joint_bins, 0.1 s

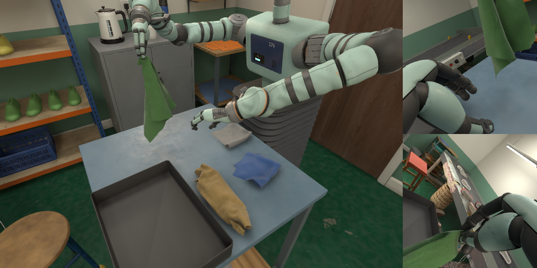R joints 92 31 -30 66 -125 80 146, 650 12 357, 20 32 -93, 49 79 38, 0, tips 13 43 103, 18 54 104, 4 33 102. L joints 110 82 -117 114 48 -3 86, 539 179 157, 6 -51 -86, -92 31 -25, 39, tips 13 -14 105, 18 -65 106, 3 -66 105. Torso joints 203. Base. Camera 854 686 576, -41 -68 -60, -85 52 -1

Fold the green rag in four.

128 128 128 128 128 128 128 0 128 128 128 128 128 128 128 128 128 131 124 121 125 132 139 132 125 128 128 128 128 128 128 128 128 128 128 128 128 128
